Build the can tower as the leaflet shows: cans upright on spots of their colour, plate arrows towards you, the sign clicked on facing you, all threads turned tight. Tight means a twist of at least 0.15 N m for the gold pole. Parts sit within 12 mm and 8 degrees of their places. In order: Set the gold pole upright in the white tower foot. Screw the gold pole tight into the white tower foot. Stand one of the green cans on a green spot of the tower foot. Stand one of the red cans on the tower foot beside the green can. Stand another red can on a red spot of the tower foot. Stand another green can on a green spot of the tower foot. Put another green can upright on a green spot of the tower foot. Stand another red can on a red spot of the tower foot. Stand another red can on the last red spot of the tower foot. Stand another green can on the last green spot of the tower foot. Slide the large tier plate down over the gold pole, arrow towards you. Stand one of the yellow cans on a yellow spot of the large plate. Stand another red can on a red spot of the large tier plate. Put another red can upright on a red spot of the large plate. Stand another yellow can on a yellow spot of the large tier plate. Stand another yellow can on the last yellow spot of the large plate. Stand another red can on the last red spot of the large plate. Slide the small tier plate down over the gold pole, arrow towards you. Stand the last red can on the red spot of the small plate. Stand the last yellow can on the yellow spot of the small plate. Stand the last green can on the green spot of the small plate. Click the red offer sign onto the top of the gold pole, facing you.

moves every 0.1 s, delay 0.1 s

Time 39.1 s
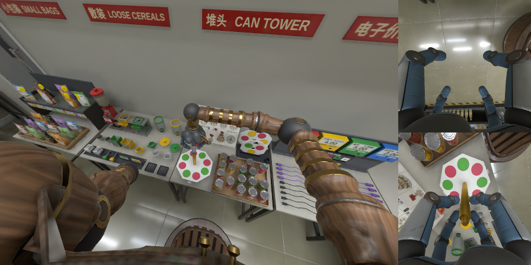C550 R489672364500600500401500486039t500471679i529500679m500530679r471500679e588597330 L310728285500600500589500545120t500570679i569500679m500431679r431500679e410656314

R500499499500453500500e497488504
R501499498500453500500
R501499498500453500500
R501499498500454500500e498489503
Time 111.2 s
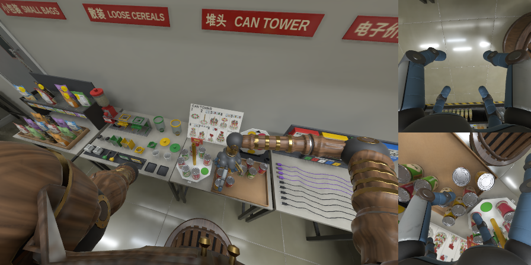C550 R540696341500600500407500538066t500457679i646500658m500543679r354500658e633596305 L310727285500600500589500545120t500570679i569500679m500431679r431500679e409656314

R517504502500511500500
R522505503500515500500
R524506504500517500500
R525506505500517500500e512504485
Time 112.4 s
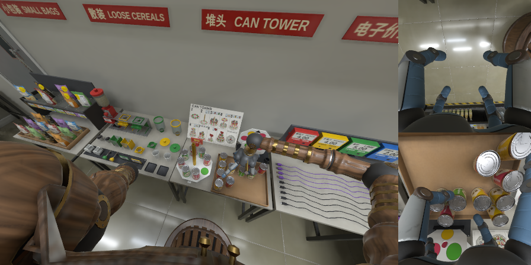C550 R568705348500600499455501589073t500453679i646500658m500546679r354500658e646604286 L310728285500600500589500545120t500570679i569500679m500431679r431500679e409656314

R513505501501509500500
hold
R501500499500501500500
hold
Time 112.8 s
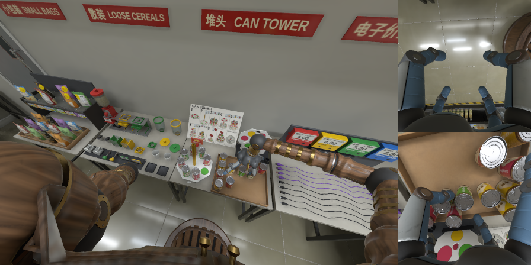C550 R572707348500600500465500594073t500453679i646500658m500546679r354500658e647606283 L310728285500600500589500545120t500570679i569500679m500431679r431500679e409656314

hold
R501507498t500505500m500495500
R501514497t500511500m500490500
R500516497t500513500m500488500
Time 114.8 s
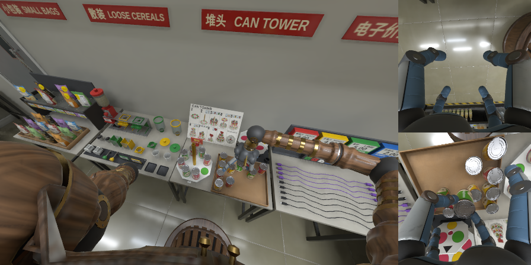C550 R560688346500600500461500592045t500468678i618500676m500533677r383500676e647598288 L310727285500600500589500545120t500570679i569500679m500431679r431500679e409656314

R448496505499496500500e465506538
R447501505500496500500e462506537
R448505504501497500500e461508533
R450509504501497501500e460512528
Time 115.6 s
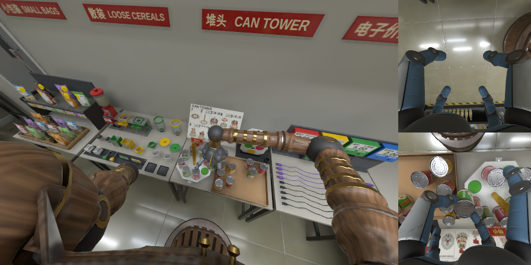C550 R514698351500600499452501588045t500468678i617500676m500533677r384500677e610609316 L310728285500600500589500545120t500570679i569500679m500431679r431500679e410656314

R479532499501499501500
R490526499
R498519499501499500500
R501509499
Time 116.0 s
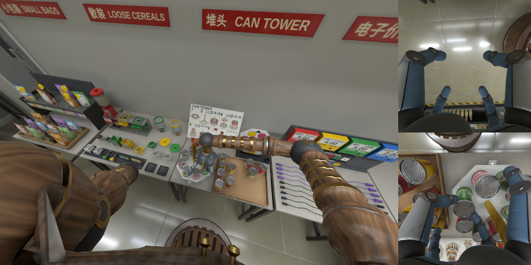C550 R508709351500600499451501587045t500468678i617500676m500533677r384500677e604615317 L310728285500600500589500545120t500570679i569500679m500431679r431500679e410656314

R501502499
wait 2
Rt500509496m501486494
R501501499500501501500t500501500m500499500
Rt500499500m500501500
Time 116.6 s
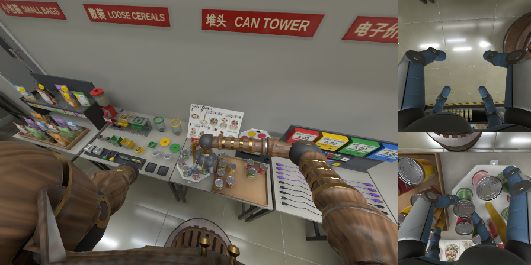C550 R508710351500600500450500587045t500467678i617500676m500532677r384500677e603616317 L310728285500600500589500545120t500570679i569500679m500431679r431500679e410656314

R501499499500500500500t500499500m500502500
R501491499t500498500m500502500
R504481501t500498500m500502500e504488504
R514474506500502500500e512484502
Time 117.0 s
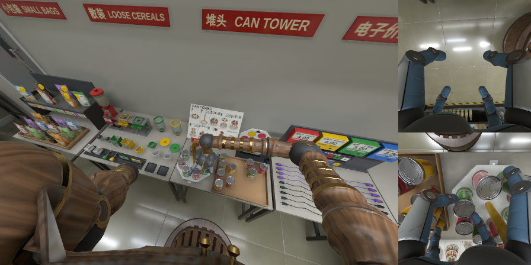C550 R507709351500600499451500587050t500465678i617500676m500535678r384500677e603616317 L310728285500600500589500545120t500570679i569500679m500431679r431500679e410656314

R525471511500505500500t500498500i508500496m500502500r491500496e519484498
R535472517500507500500t500498500i518500490m500502501r483500491e525484494
R541475520500508500500t500498500i520500488m500503501r483500490e526485492
R543478522500509500500t500498500i519500488r484500489e526486490
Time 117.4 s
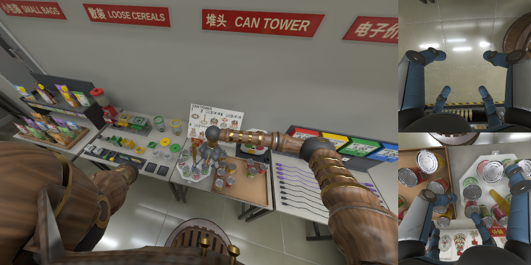C550 R517698356500600500457500590055t500462678i624500673m500537678r376500673e612608316 L310728285500600500589500545120t500570679i569500679m500431679r431500679e410656314

R543478522500510500500r486500489e524486490
R543479522500510500500i508500494r489500491e522486490
R543479522500510500500r493500494
R544480523500511499500i503500497r496500497
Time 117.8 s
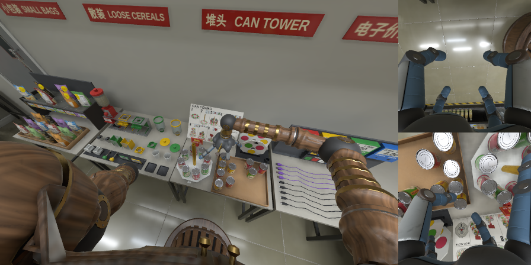C550 R536688366499600500470500595059t500461678i643500660m500539678r358500661e623602311 L310728285500600500589500545120t500570679i569500679m500431679r431500679e409656314

R544481523500511499500
R544482523500511500500e514487493
R544481524500510500500e513487493
R545481524500510500500e510488495
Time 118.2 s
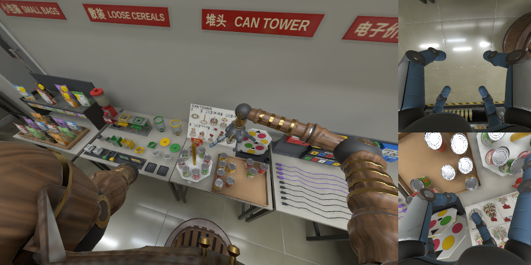C550 R555680377500600500486500599059t500461678i645500658m500539678r354500657e631597306 L310728285500600500589500545120t500570679i569500679m500431679r431500679e409656314

R544482523500511499500e508489496
R544483523500511499500e506488498
R544485524501511499500e504488500
R546489524501511500500
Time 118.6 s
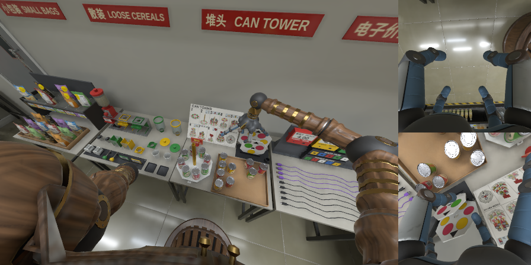C550 R574672388500600499502501600059t500461678i646500658m500539678r354500658e636592304 L310728285500600500589500545120t500570679i569500679m500431679r431500679e409656314

R546493524501511500500
R544498523501510499500
R539502521500509499500
R530503516500507500500e494498506
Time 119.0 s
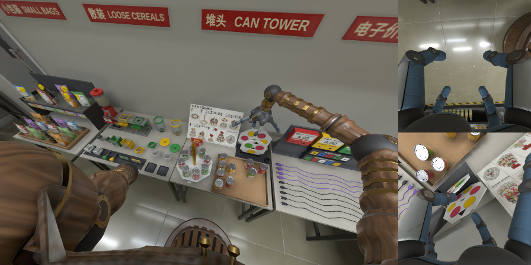C550 R596669400500600499520501598059t500461678i646500658m500539678r354500658e636590304 L310728285500600500589500545120t500570679i569500679m500431679r431500679e409656314

R520503510501505499500
R510501504
hold
hold
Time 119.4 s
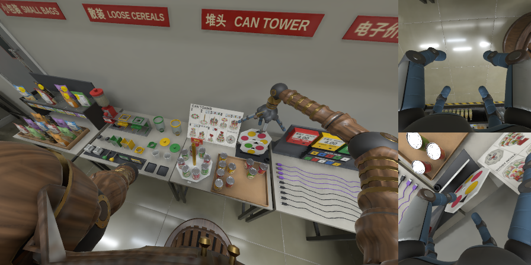C550 R603670404500600499527501596059t500461678i646500658m500539678r354500658e635589305 L310728284500600500589500545120t500570679i569500679m500431679r431500679e409656313

hold
R500500499
hold
hold
R500500499
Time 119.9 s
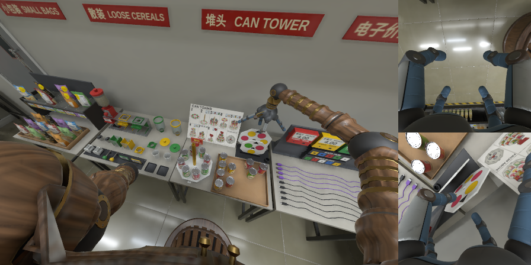C550 R603670404500600500526500596059t500461678i646500658m500539678r354500658e635589305 L310728285500600500589500545120t500570679i569500679m500431679r431500679e409656313

hold
R500499498
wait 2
R501502497t500504500m500496500
R500506496
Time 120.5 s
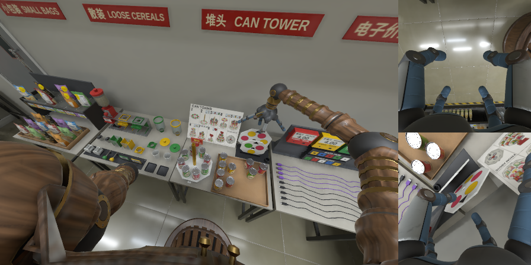C550 R603671404500600500526500596059t500461678i646500658m500539678r354500658e635589305 L310728285500600500589500545120t500570679i569500679m500431679r431500679e409656314

R500511497m500496500
R501514498t500504500m500496500
R501513499m500496500
R500510499t500504500m500496500
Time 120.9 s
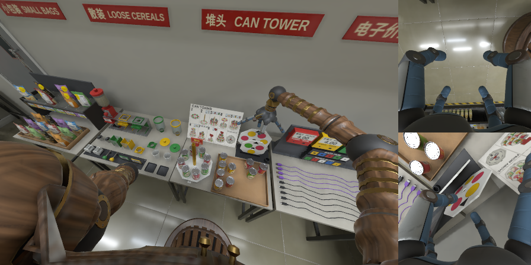C550 R603676403500600500526500596048t500466678i646500658m500534679r354500658e634593304 L310728285500600500589500545120t500570679i569500679m500431679r431500679e409656314

R500505498t500504500m500496500
Rm500496500
Rt500504500m500496500
Rt500504500m500495500
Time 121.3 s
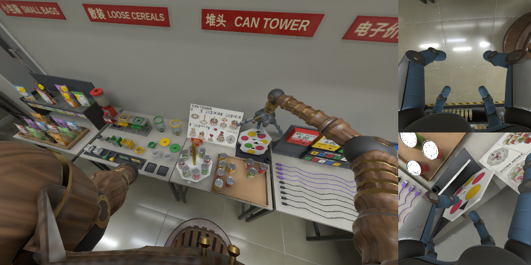C550 R603678403500600500526500596040t500470678i646500658m500530679r354500658e634594304 L310728284500600500589500545120t500570679i569500679m500431679r431500679e409656313

Rm500495500
Rt500504500m500495500
Rt500504500m500495500
Rm500495500
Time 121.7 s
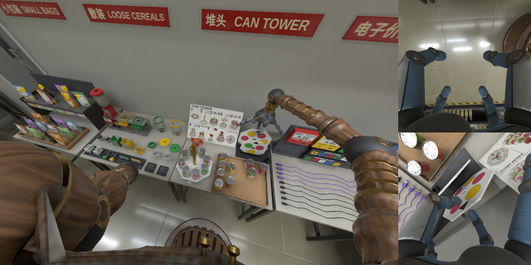C550 R603678403500600500526500596031t500474678i646500658m500525679r354500658e634593304 L310728285500600500589500545120t500570679i569500679m500431679r431500679e409656314

Rt500504501m500495500
Rt500504501m500495500
Rt500504500m500495500
Rt500506500m500495500
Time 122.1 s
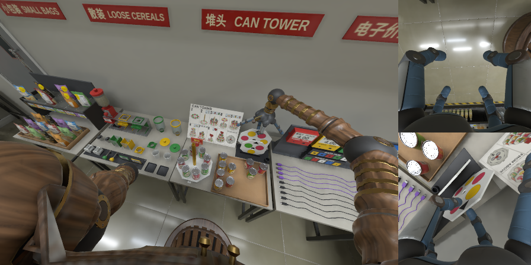C550 R603678403500600500526500596020t500479679i646500658m500519679r354500658e634594304 L310728285500600500589500545120t500570679i569500679m500431679r431500679e409656314

Rt500506500m500494500
Rt500505500m500494500
Rt500506500m500494500
Rt500506499m500494499
